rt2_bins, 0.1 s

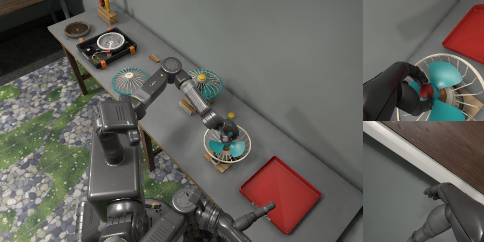R 398 -347 678, 99 3 12, 3 -100 2, 96, tips 15 -12 123, 21 106 124, 4 106 125, -13 107 122, -28 104 102. L 492 220 173, 0 -1 -100, -96 -26 0, 37, tips 15 -21 125, 24 -72 125, 7 -73 126, -10 -40 66, -21 -39 59. Base. Camera 155 -478 1298, 9 59 -80, 99 -13 1

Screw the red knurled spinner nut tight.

0 128 128 128 128 128 128 0 128 128 128 128 128 128 128 128 128 128 128 128 128 128 128 128 128 128 128 127 168 155 128 128 128 128 128 128 128 128 128 128 128 128 128 128 128 128 128 128
